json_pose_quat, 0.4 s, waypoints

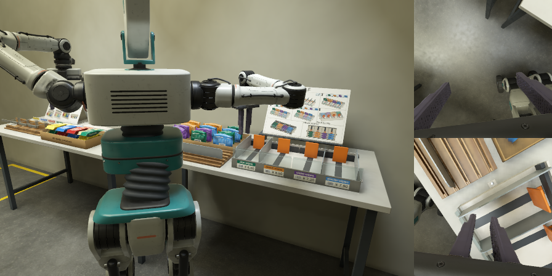R 294 -470 169, 0 -1 -100, 27 -96 1, 28. L 396 332 291, 0 0 -100, 0 -100 0, 128. Base. Camera -916 -37 531, 93 -19 -30, -20 -98 2
{"right": {"position": [0.294, -0.470, 0.169], "rotation": [0.005, 0.991, 0.136, 0.000], "gripper": 0.028}, "left": {"position": [0.396, 0.332, 0.291], "rotation": [0.000, -1.000, -0.001, 0.000], "gripper": 0.128}, "base": [0.000, 0.000, 0.000]}

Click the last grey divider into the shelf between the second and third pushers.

{"right": {"position": [0.360, -0.342, 0.172], "rotation": [0.000, 0.951, 0.308, 0.000]}}
